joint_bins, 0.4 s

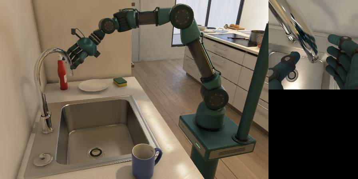R joints 20 24 81 -26 29 82, 745 -122 1173, 73 15 -67, 20 -98 0, 49, tips 0 -35 144, 35 33 147, 12 33 147, -12 33 147, -35 33 147. Camera 693 867 1484, -23 -88 -42, -97 25 1

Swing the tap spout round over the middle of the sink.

126 133 121 130 129 129 101 128 128 128 128 128 128 128 128 128 128 128 128 128 128 128
